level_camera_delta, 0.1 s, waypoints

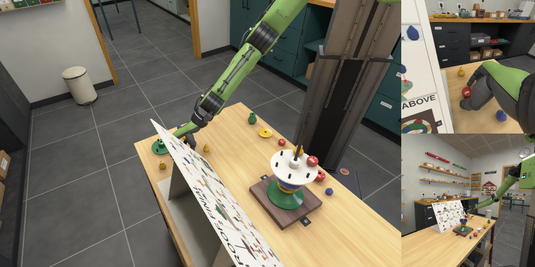R -116 615 552, -7 86 -50, -99 0 15, 27, tips 15 18 124, 15 75 126, 6 44 75, -10 40 66. Camera 1403, -5 67 74, 100 8 0

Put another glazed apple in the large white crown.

R500500500500500500499t500500500i500500500m500500500r500500500
